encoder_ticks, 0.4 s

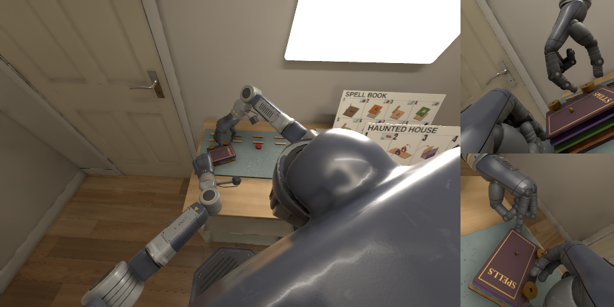R joints 69 62 -70 69 92 -86 -74, 483 -372 80, -1 0 -100, 38 92 0, 37, tips 15 21 124, 24 73 125, 6 73 125, -10 40 67, -22 39 60. L joints -20 35 -69 71 -45 -56 95, 461 -247 54, 54 -37 -76, -73 24 -64, 0, tips 21 -44 80, 18 -46 124, 6 -43 74, -10 -40 66, -22 -39 60. Torso joints 572. Base. Head -41 52. Camera 90 -53 627, 46 -41 -79, -66 -75 0
2835,2755,1246,2832,3100,1071,1210,37,15,21,124,24,73,125,6,73,125,-10,40,67,-22,39,60,1820,2445,1260,2857,1534,1413,3126,0,21,-44,80,18,-46,124,6,-43,74,-10,-40,66,-22,-39,60,572,0,0,2048,1578,2636

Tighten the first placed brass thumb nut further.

2669,2841,1224,2604,3159,870,792,38,15,21,124,24,74,125,6,73,126,-10,40,66,-21,39,60,1819,2445,1259,2857,1533,1412,3127,0,21,-44,80,17,-48,125,6,-43,74,-10,-40,66,-22,-39,61,573,0,0,2048,1579,2636
